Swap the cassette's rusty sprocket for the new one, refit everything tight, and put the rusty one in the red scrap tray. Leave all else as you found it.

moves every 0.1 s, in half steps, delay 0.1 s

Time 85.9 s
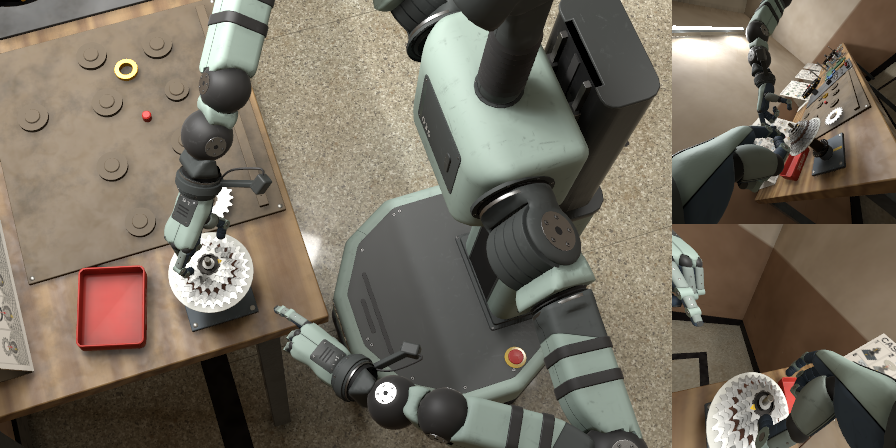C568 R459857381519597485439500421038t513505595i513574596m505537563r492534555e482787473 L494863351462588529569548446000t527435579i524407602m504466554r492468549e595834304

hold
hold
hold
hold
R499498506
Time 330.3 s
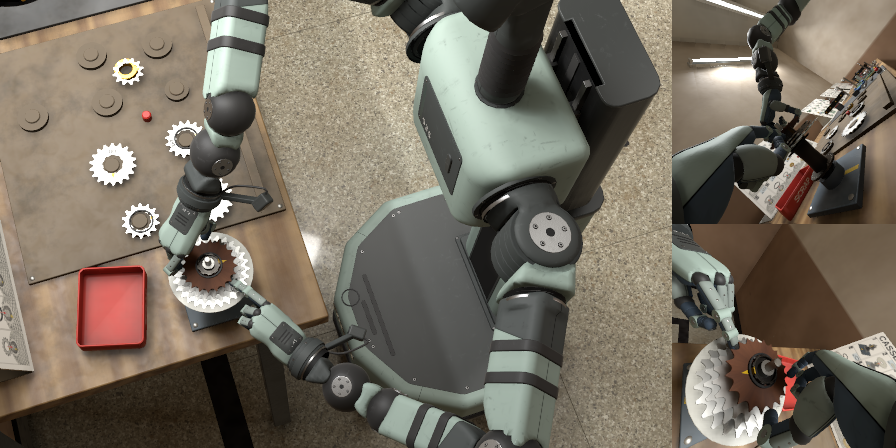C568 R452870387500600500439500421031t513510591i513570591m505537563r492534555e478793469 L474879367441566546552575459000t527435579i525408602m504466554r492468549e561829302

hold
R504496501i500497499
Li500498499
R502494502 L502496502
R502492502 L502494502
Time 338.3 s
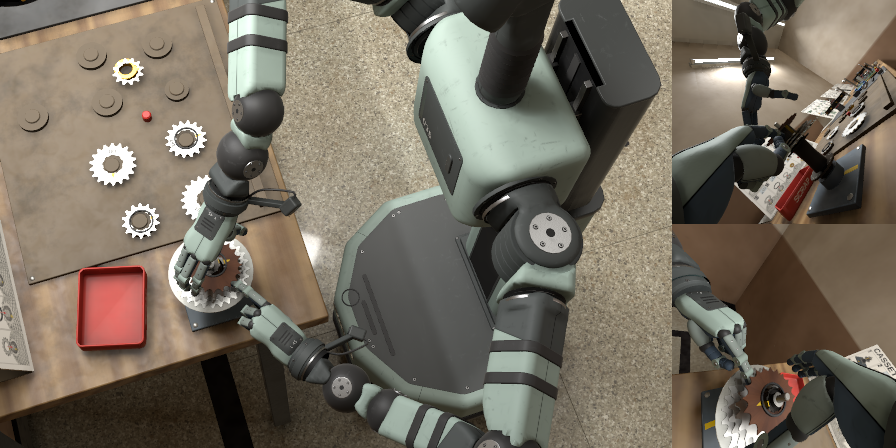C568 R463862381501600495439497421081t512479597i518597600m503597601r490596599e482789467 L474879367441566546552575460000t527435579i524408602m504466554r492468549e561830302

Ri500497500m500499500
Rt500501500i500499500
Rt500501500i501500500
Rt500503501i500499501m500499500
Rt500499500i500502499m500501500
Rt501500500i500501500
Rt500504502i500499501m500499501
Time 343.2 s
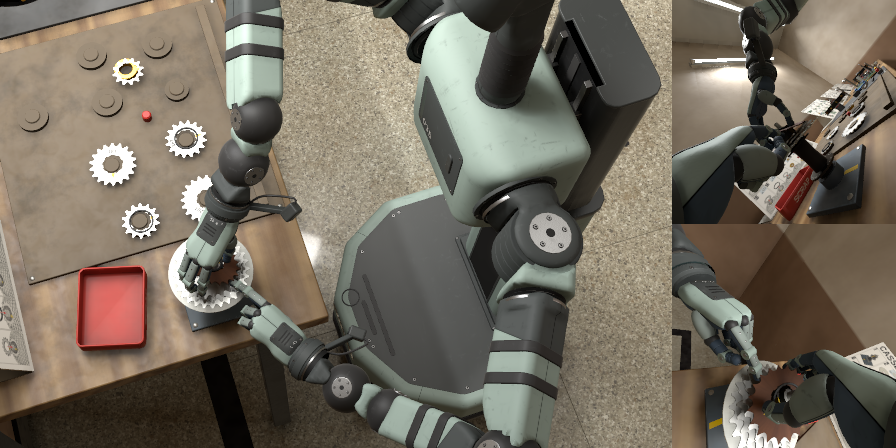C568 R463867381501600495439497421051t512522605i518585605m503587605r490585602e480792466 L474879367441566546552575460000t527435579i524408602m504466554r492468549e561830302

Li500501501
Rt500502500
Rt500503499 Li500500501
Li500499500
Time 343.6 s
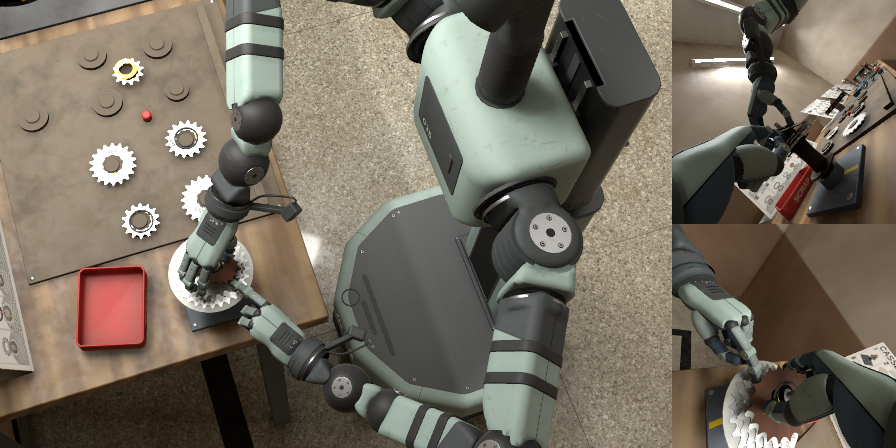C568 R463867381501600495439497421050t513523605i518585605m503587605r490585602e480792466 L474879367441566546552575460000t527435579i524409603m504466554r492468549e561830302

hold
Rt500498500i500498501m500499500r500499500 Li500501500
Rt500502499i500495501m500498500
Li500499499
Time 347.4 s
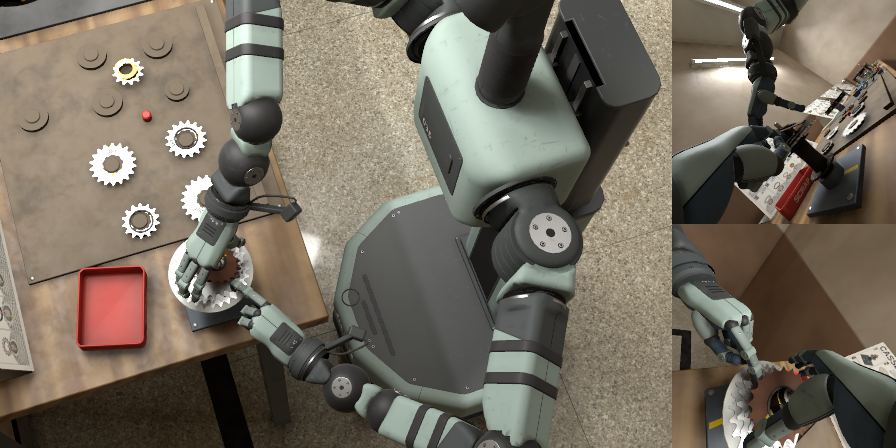C568 R463867381501600495439497421081t513488602i518601597m503604596r490598597e480792466 L474879367441566546552575460000t527435579i524408602m504466554r492468549e561830302

Rm500498502r500498501
Rt500499499i500498502r500497502
Ri500497502m500497502
Ri500497502m500497502r500497502
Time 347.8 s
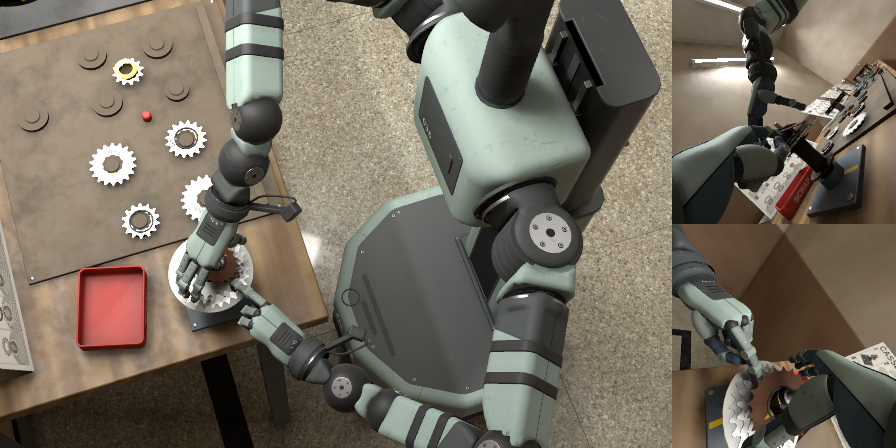C568 R463867381501600495439497421081t513486602i518600598m503602598r490596599e480792466 L474879367441566546552575460000t527435579i524408602m504466554r492468549e561830302

Ri500497502m500497502
Ri500497502m500497502
Ri500497502m500497502
Ri500497502m500497502
Ri500497502m500497502
hold
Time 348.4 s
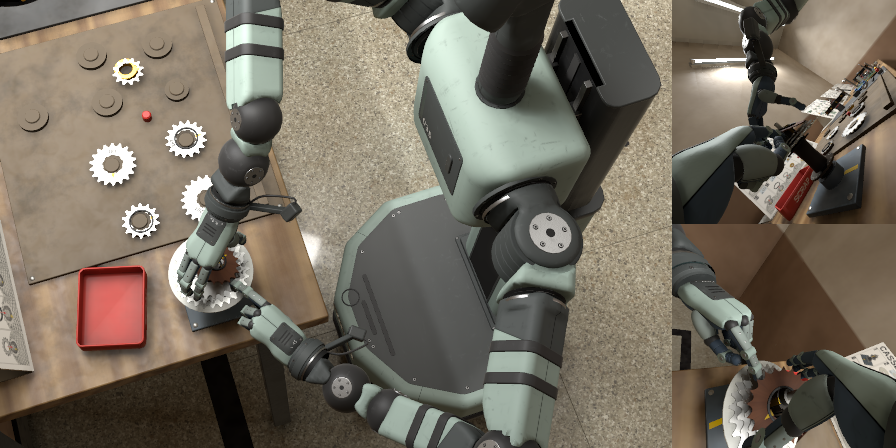C568 R463867381501600495439497421081t513486601i518594602m503596602r490594600e480792466 L474879367441566546552575460000t527435579i524408602m504466554r492468549e561830302

R500496502m500497502 L502498502
R500486502 L506498499
R503474504 L510500496
R503468504 L511500494
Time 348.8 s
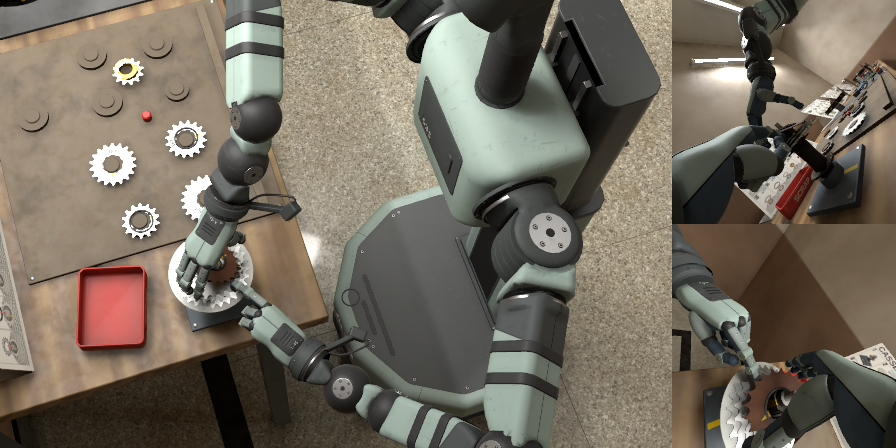C568 R463865381501600495439497421081t513486601i518593602m503594603r490594600e480791467 L475880366441566546552575460000t527435579i524408602m504466554r492468549e562830302

R501468504 L513498494
R497470505 L515492492495500495500
R493470505502500502500 L518484489492500491500
R489468506506500501500 L527472481488500486500
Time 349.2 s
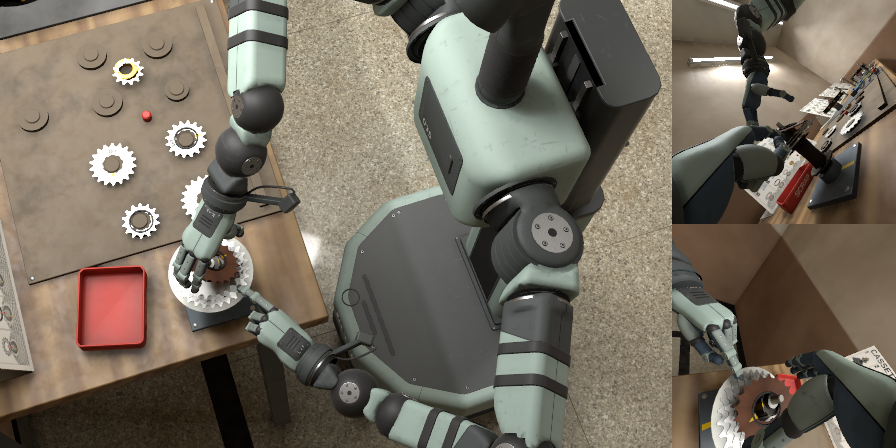C568 R462859381501600496439497421081t513486601i518593602m503593604r490594600e482788468 L477879364442568545554573458000t527435579i524408602m504466554r492468549e565829301

R485468507508500501500 L537462476484500478500
R491478506 L542456473482500475500
L542456471482500475500
L535464476484500478500
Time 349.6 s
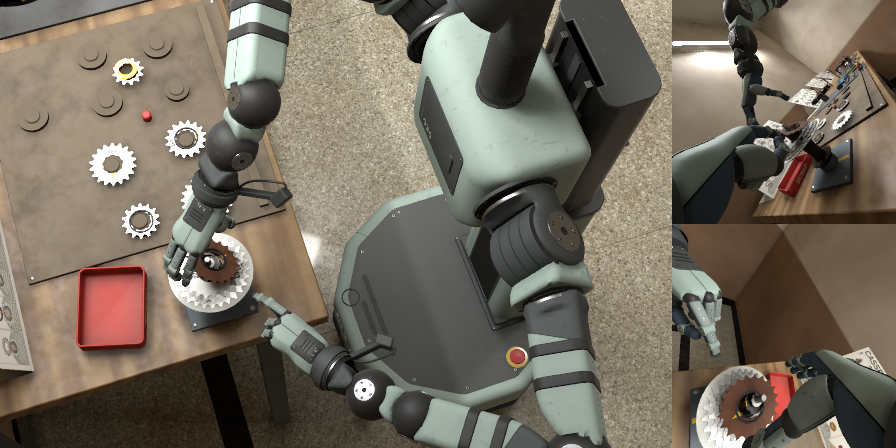C568 R460854382500600500439500421081t513486601i518593602m503593604r490594600e484785467 L487870357455583535566556450000t527435579i524408602m504466554r492468549e586827301

R498500502 L525474482487500484500
L515486492492500491500
hold
L502500502498502498500
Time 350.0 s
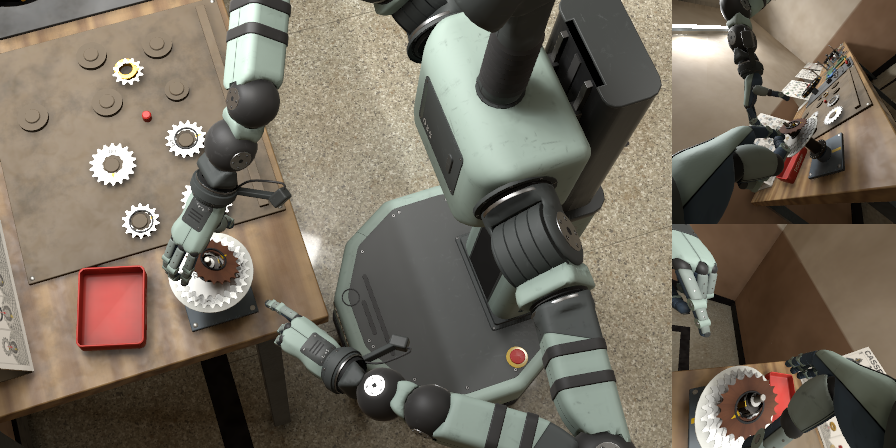C568 R459854382500600500439500421081t513486601i518593602m503593604r490594600e484785467 L490867355462587530570549447000t527435579i524408602m504466554r492468549e590829302

hold
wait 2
Ri499499500m500494500r500499500
Rt500501501i498498501m500472497r499483501
Rt500502502i496497501m501452481r500456492
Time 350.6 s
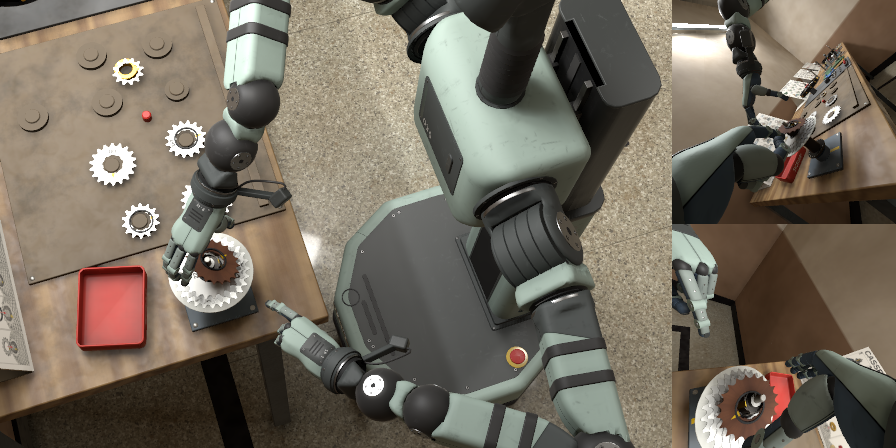C568 R459854382500600500439500421081t513486601i518593603m503592604r490593600e484785467 L490867354462588529569548446000t527435579i524408602m504466554r492468549e590829302

Rt500503502i496497501m502454466r502444467
Rm502471464r502460458
Rm501489477r502483467
Rr501497486
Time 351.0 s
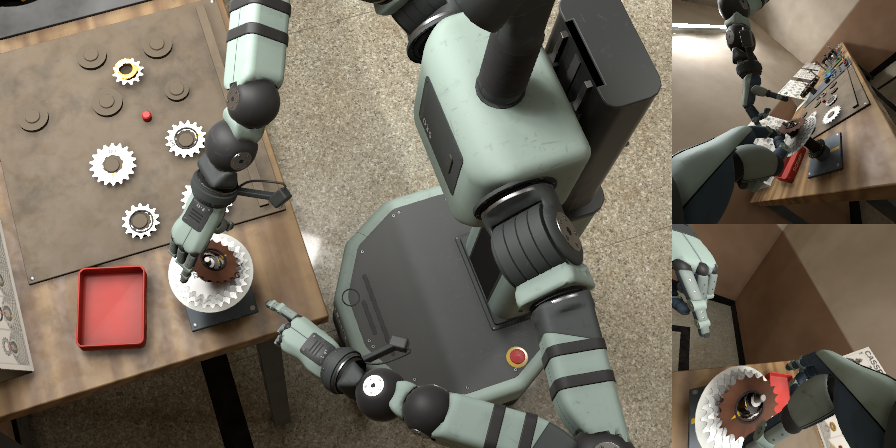C568 R459854382500600500439500421062t513489603i513589604m505538569r491535567e484785467 L490867354462588529569548446000t527435579i524408602m504466554r492468549e590829302

Rm500499496r500499494
R503500504500498502500t500502501i500493502r500500495
R505502505501484508500t500505502i500490499
R507502507500468512500t500508501i500488494
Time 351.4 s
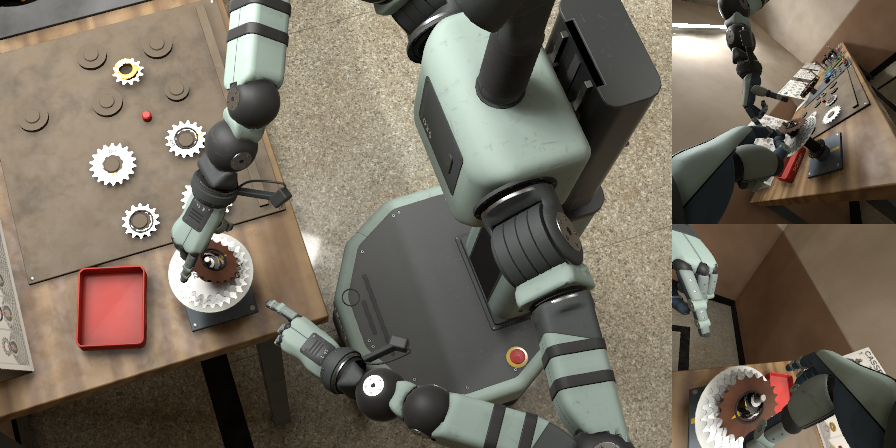C568 R460854382499600500441499420058t513490603i513586605m505537563r491534556e484785468 L490867354462588529569548446000t527435579i524408602m504466554r492468549e590829302

R510504511499456518500t500509497i500489489
R512508514498446523500t500511491i500491488
R512508514498442525500t500511487i500497494e482520539
R512508512498440525500t500509491i500500499
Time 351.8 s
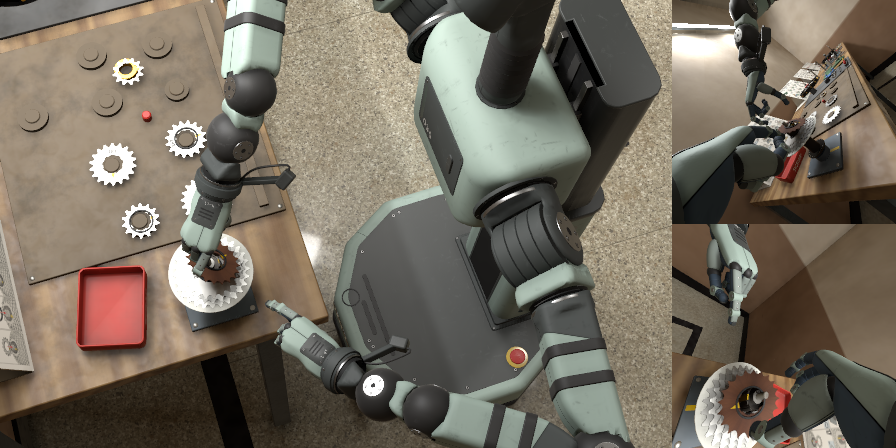C568 R461855383484599497473493404038t513503600i513570593m505537563r492534555e482787476 L490867355462588529569548446000t527435579i524408602m504466554r492468549e590828302

R512508512500440524500t499502501i500496498m500500498r500500499
R512508514500440524500t499498501i500499498m500500499r500500501
R512508514498440525500t500500498i500501500m500500501
R510508515498440525500t500503496i500499500m500500499r500500499
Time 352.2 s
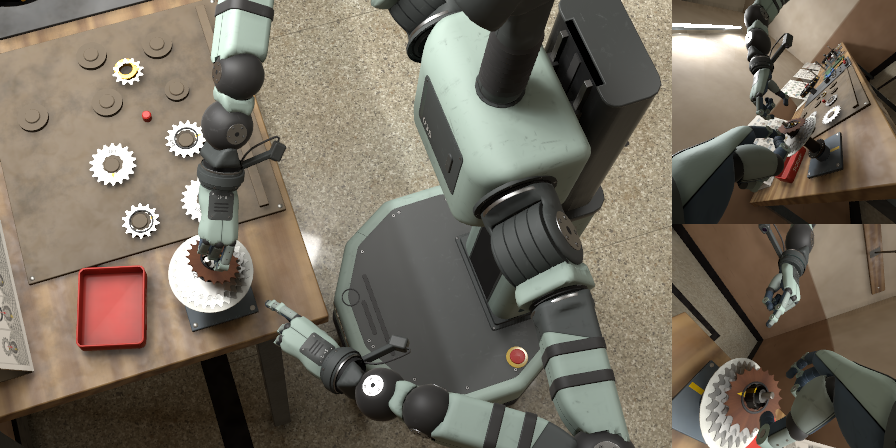C568 R463857385470594486520492402033t513507596i513568591m505537561r492534555e480790482 L490867354462588529569548446000t527435579i524408602m504466554r492468549e590828302

R508508513500442524500t500499499i500500499m500500501r500500499
R506508509500446522500t500501498i500499499r501500500
R503512506499460516500r500500501e492516501
R501516504500474510500
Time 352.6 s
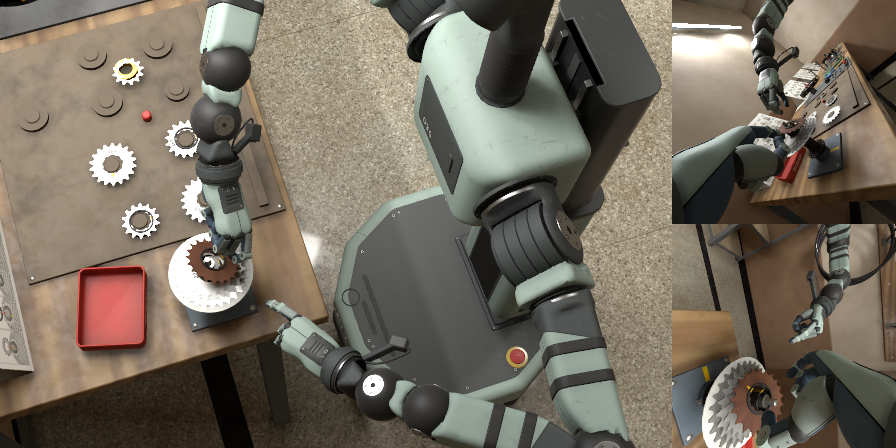C568 R464859387463588471559498419032t513508592i513569591m505536562r492534555e479792484 L490867355462588529569548446000t527435579i524408602m504466554r492468549e590828302

R496522499
R493524495
R495516497500500500500
hold
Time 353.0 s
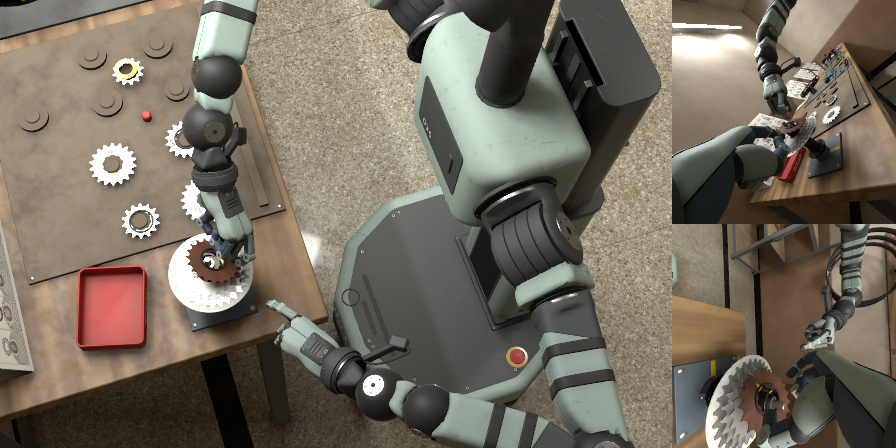C568 R463864386463587468565500424031t513510591i513569591m505537563r492534556e478795482 L490867354462588529569548446000t527435579i524408602m504466554r492468549e590829302

hold
hold
hold
hold
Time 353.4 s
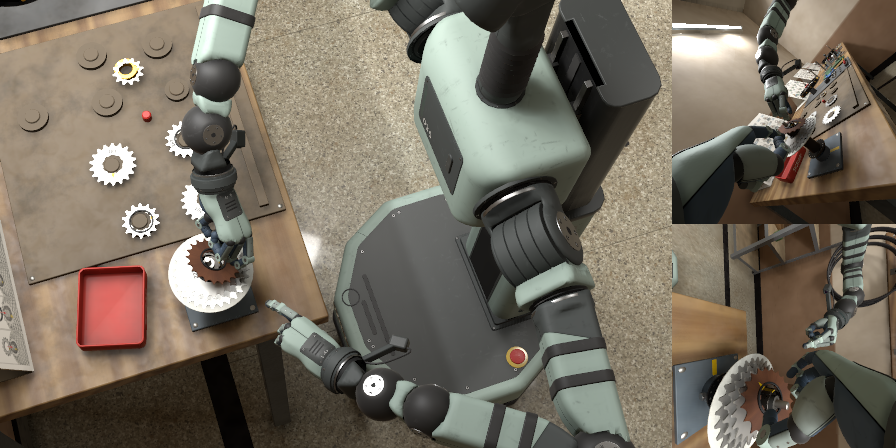C568 R463864386463587468565500424031t513510591i513569591m505537563r492534556e478795482 L490867354462588529569548446000t527435579i524408602m504466554r492468549e590829302

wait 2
R496508501
R491516497
R491516495
R493512497
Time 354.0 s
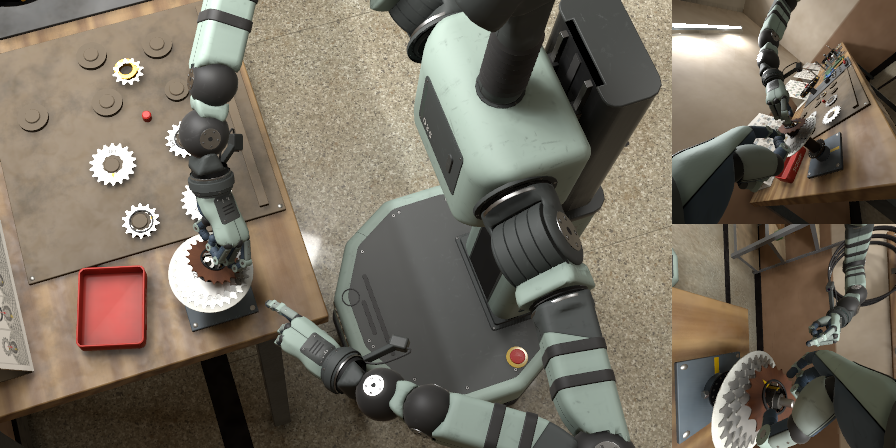C568 R461867385463587468565500424031t513510591i513569591m505537563r492534556e477796480 L490867354462588529569548446000t527435579i524408602m504466554r492468549e590829302

R498510500
R498506500
hold
Rt499500500
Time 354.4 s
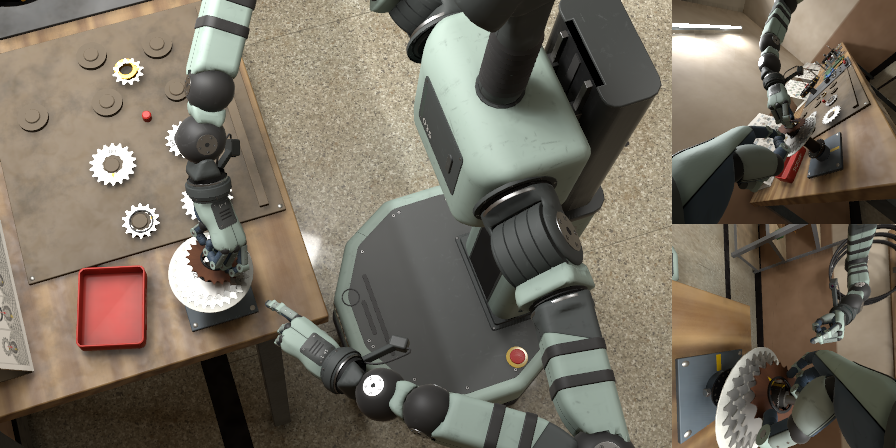C568 R461868384463587468565500424031t513510591i513569591m505537563r492534556e476797479 L490867355462588529569548446000t527435579i524408602m504466554r492468549e590829302

hold
Rt499500499
hold
hold
R502500502t501500500
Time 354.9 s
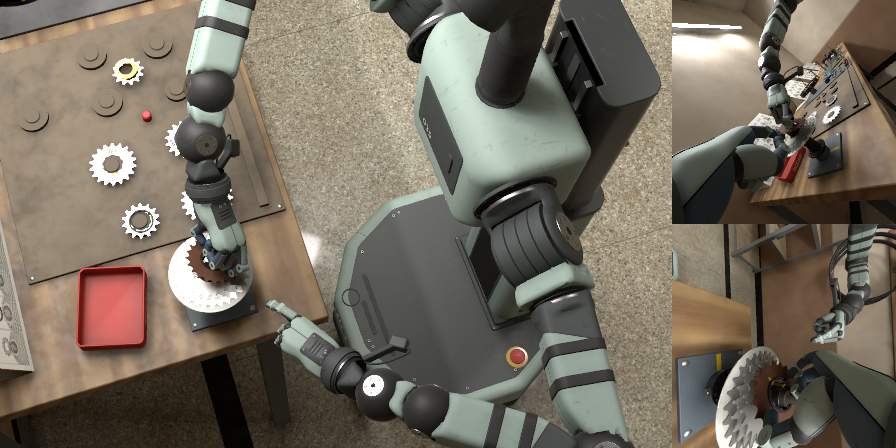C568 R461869384463587468565500424030t512510591i513569591m505537563r492534556e476797479 L490867354462588529569548446000t527435579i524408602m504466554r492468549e590829302

R500502502
hold
hold
hold
Rt500499500
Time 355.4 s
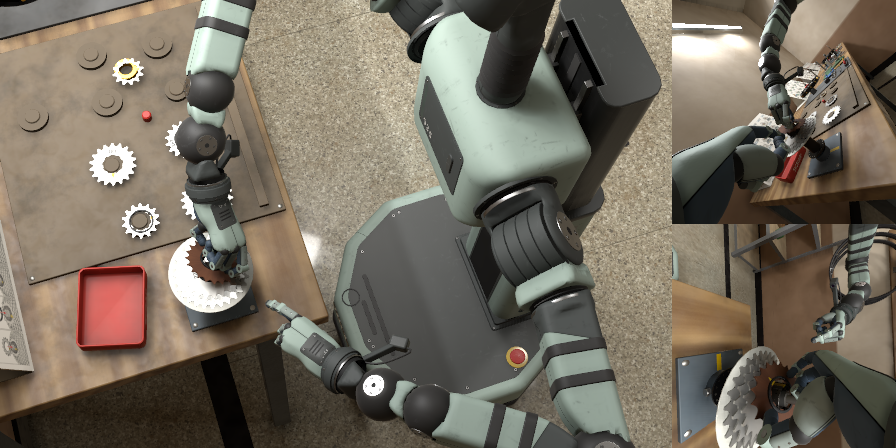C568 R461869384463587468565500424030t513510591i513569591m505537563r492534556e476798479 L490867354462588529569548446000t527435579i524408602m504466554r492468549e590829302

Rt500502500i500498500
Rt501505500i501495500
hold
Rt501505500i500495500
Ri500495500
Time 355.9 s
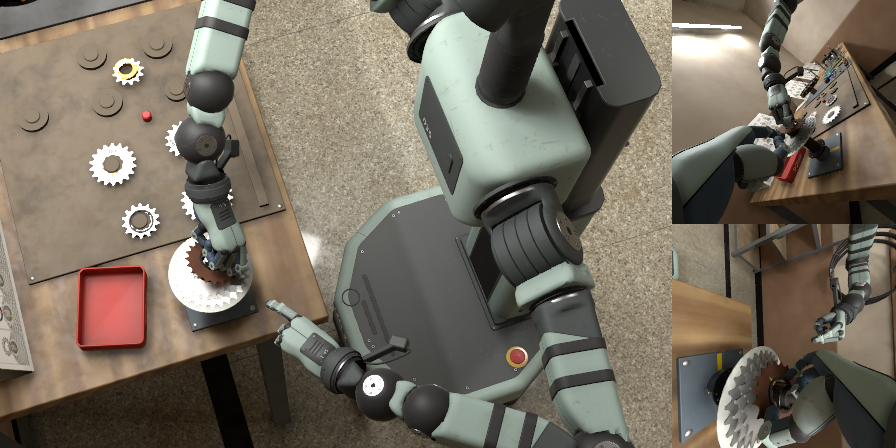C568 R461869384463587468565500424023t513514591i514564591m505537563r492534556e476798479 L490867354462588529569548446000t527435579i524408602m504466554r492468549e590829302

Ri500495500
Rt500502500i500501500
Rt500499499i500498499
Rt500502499i501496499m500500497r500500498
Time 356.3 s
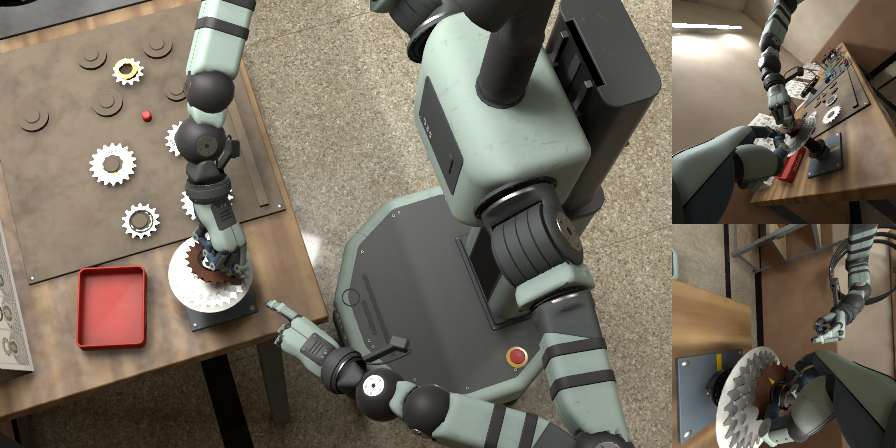C568 R461869384463587468565500424021t513516591i514563591m505537563r492534556e476798479 L490867354462588529569548446000t527435579i524408602m504466554r492468549e590829302

hold
Rt500502500i501495499r500500497
Rt500504500i500495499m500500497
Rt500504499r500500498
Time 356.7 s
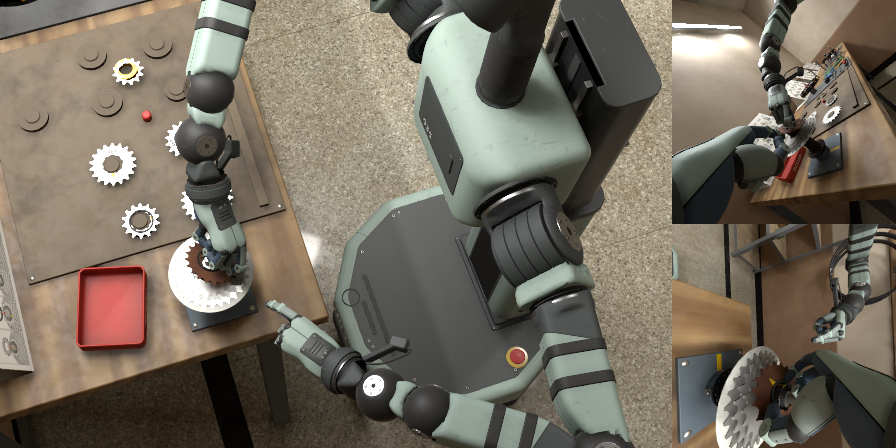C568 R461869384463587468565500424021t513516591i514562591m505537559r492534553e476798479 L490867354462588529569548446000t527435579i524408602m504466554r492468549e590829302

Rm500500497r500500498
Rm500500497r500500498
Ri501494499r500500498
Rm500500498r500501498
Rt500502499i500496499
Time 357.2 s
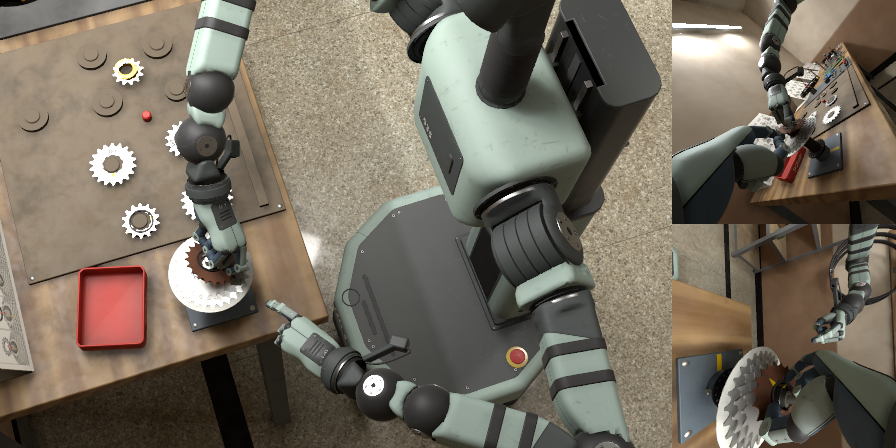C568 R461869384463587468565500424021t513516591i514562592m505537555r492534550e476798479 L490867354462588529569548446000t527435579i524408602m504466554r492468549e590829302

Rt500501500i500499500m500500501r500500501
Rt500499500i500501500m500500501
hold
Rt500498500i500501500
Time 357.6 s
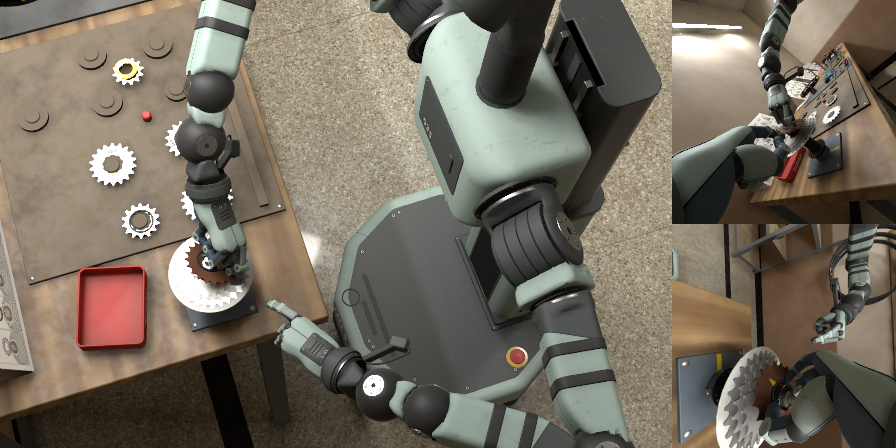C568 R461869384463587468565500424021t513516591i514562592m505537556r492534550e476798479 L490867354462588529569548446000t527435579i524408602m504466554r492468549e590829302

Rt500498500i500502500
Rt499496500i499504500
Rt498496500i499506499m500500502r500500501
Rt499497500i499506499m500500504r500500503
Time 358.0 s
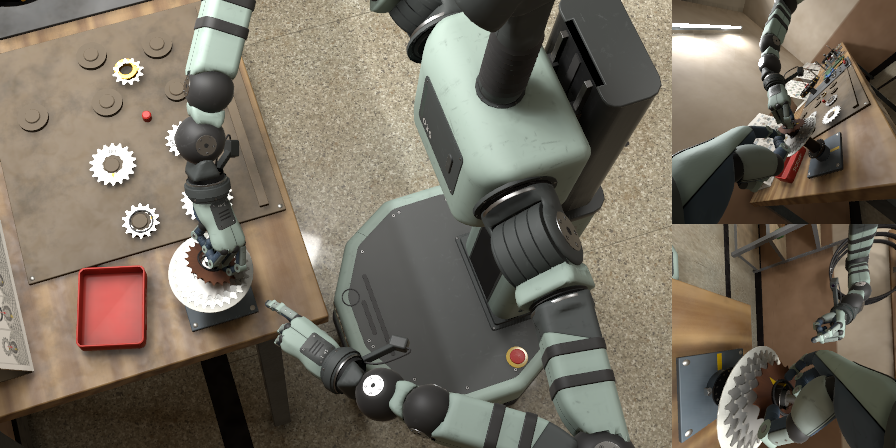C568 R460869384463587468565500424026t513513591i513565592m505537556r492534551e476798479 L490867355462588529569548446000t527435579i524408602m504466554r492468549e590829302

Rt500499500m500500505r500500504
Ri500500501m500500504
Rt501500500m500500503
Ri500498500
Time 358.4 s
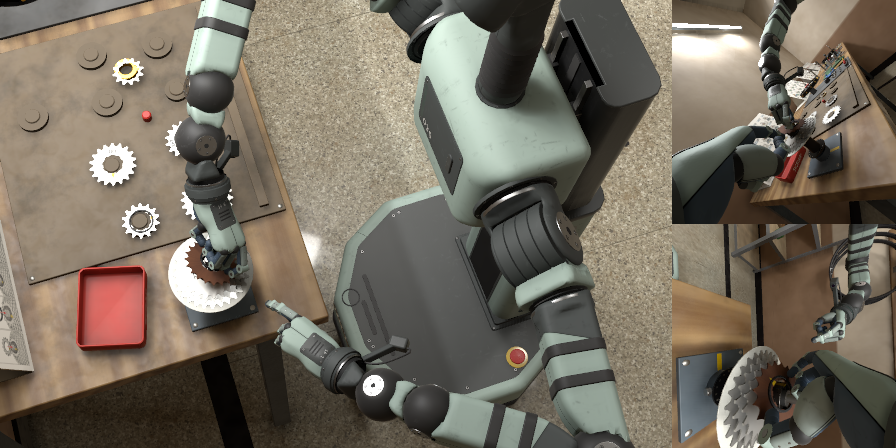C568 R461869384463587468565500424029t512511591i513569592m505536561r492534555e476798479 L490867354462588529569548446000t527435579i524408602m504466554r492468549e590829302

Rr500500501
hold
hold
R502498502503500495500
R500496502509500491500
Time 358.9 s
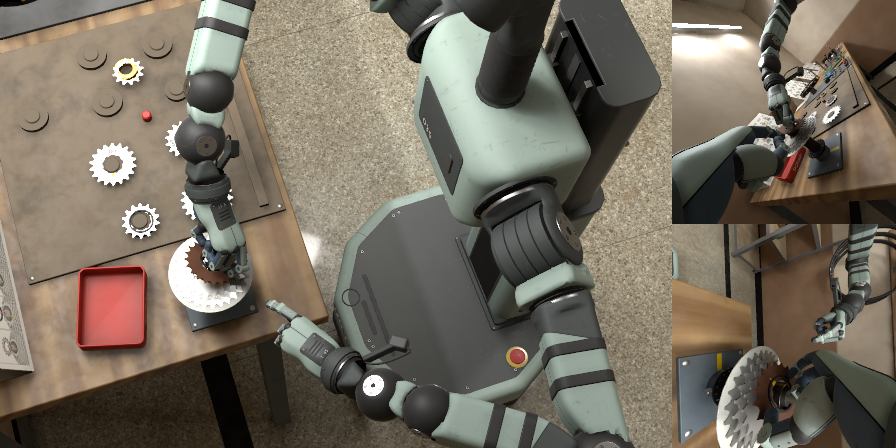C568 R461869384464588469565500424029t513511591i513568591m505536562r492534556e476798479 L490867355462588529569548446000t527435579i524408602m504466554r492468549e590829302

R500496502510500486500
R500496502512500486500
R500498502510500488500
R500498502509500491500
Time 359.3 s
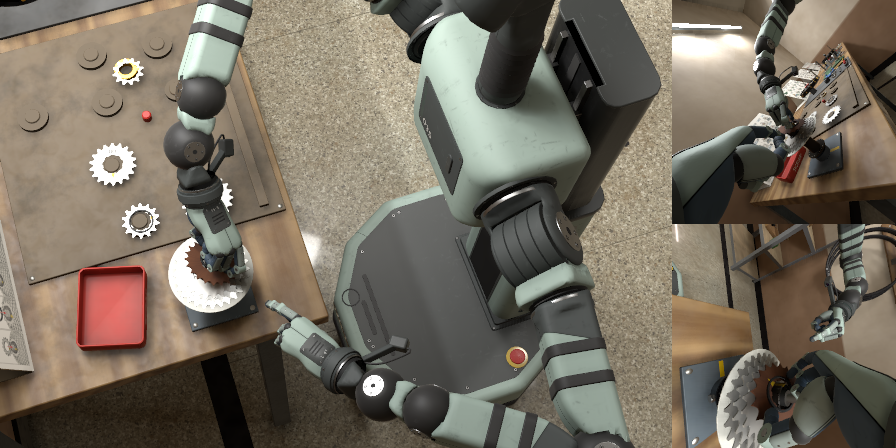C568 R461869384473593477565500424029t513511591i513568591m505536562r492534556e476797475 L490867354462588529569548446000t527435579i524408602m504466554r492468549e590829302

hold
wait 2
Rt500503500i500497500
Rt501505500i501495500
Ri500497500
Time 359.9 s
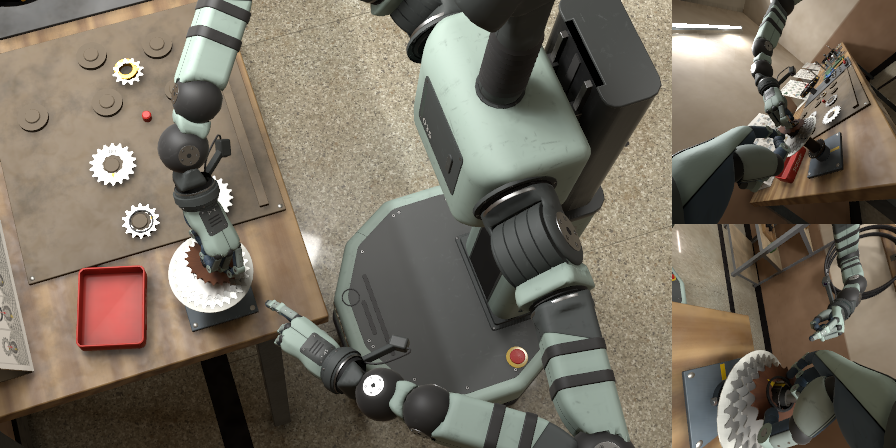C568 R461869384475594479565500424027t513512591i513567591m505536562r492534556e476797474 L490867355462588529569548446000t527435579i524408602m504466554r492468549e590829302

Rt500502500i500498500m500500499r500500499
Rt500499500m500500501r500499500
Rt500499500
Rt500501500i500497500m500500499r500500499
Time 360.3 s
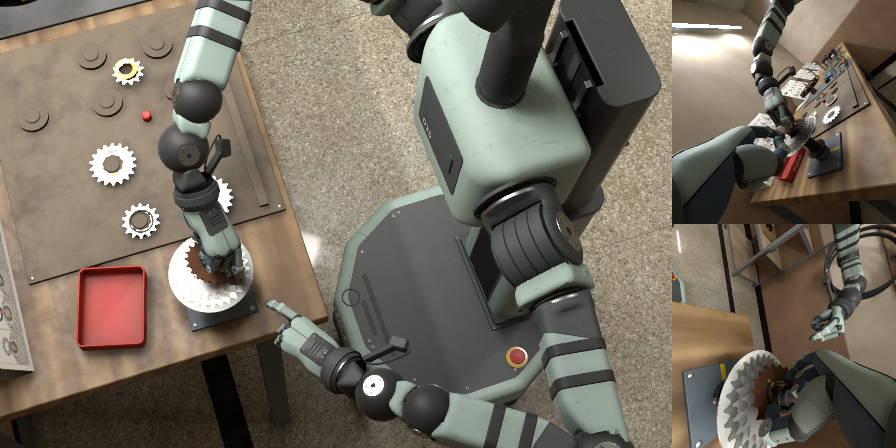C568 R461869384475594479565500424023t513515591i513564591m505536562r492534555e476797474 L490867354462588529569548446000t527435579i524408602m504466554r492468549e590829302

Rt500503499i501495499m500500497r500500497
Rt500503499
Rt500501500i500500501m500500501r500500501
hold
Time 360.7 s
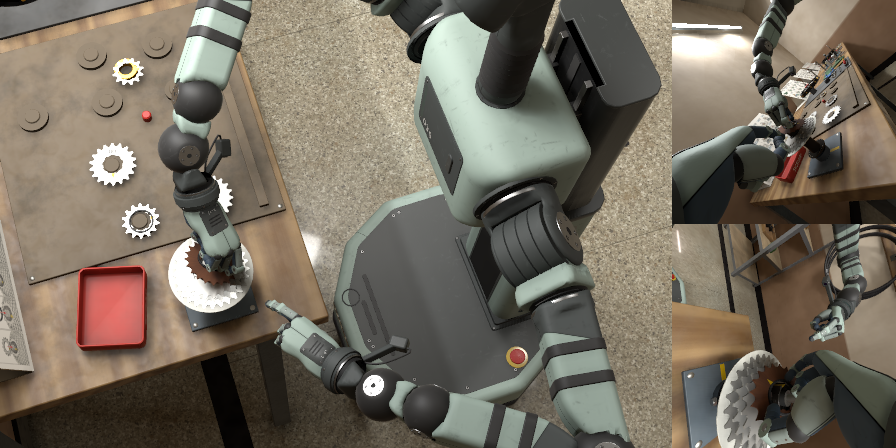C568 R461869384475594479565500424022t513515590i514563591m505536560r492534553e476797474 L490867354462588529569548446000t527435579i524408602m504466554r492468549e590829302

hold
hold
R503496504i500500499
R503494504
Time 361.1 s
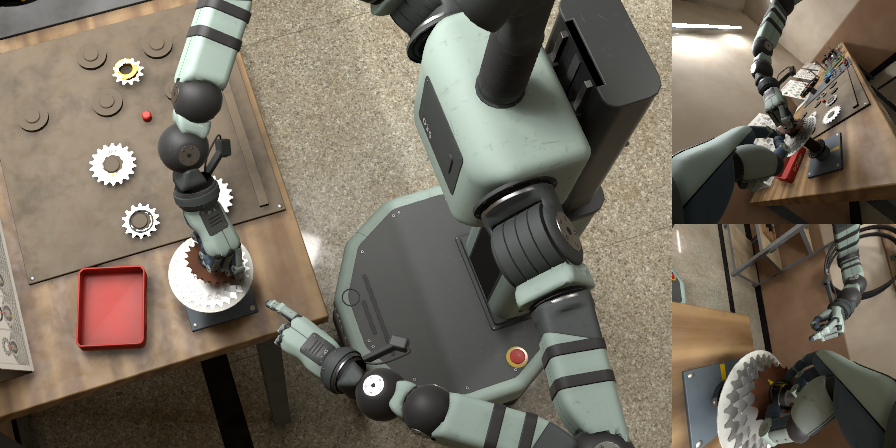C568 R461869384475594479565500424022t513516590i514563592m505536562r492534555e476797474 L490867355462588529569548446000t527435579i524408602m504466554r492468549e590829302

R503494504
R505494505
hold
R503496504
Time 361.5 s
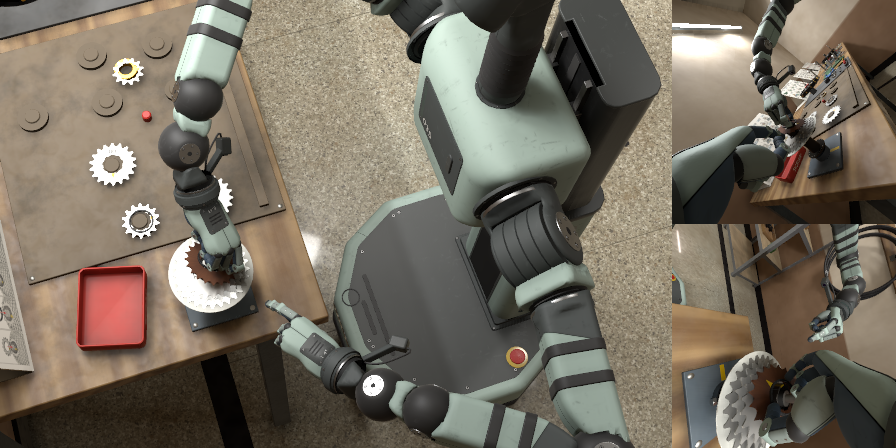C568 R461868385475594479565500424022t513516590i514563591m505537562r492534555e476796474 L490867354462588529569548446000t527435579i524408602m504466554r492468549e590829302

hold
hold
R500502502
R498504500
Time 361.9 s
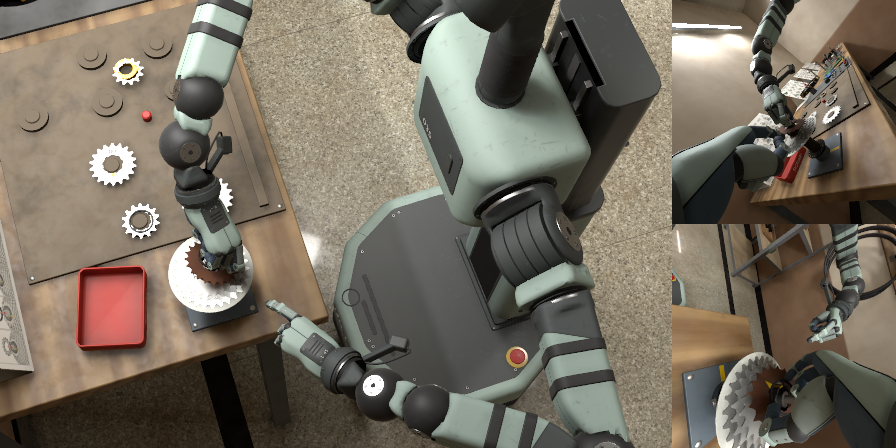C568 R461867385475594479565500424022t513516590i514563591m505537562r492534555e476796474 L490867354462588529569548446000t527435579i524408602m504466554r492468549e590829302

hold
R498500500
R498498498
R498498498
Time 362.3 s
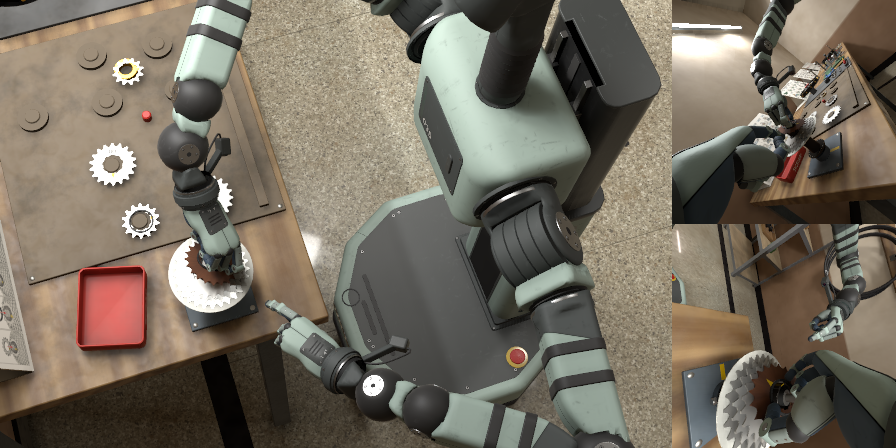C568 R460868384475594479565500424021t513516590i514563591m505536562r492534555e476797474 L490867354462588529569548446000t527435579i524408602m504466554r492468549e590829302

R498496498
R496496499m500500501
hold
hold
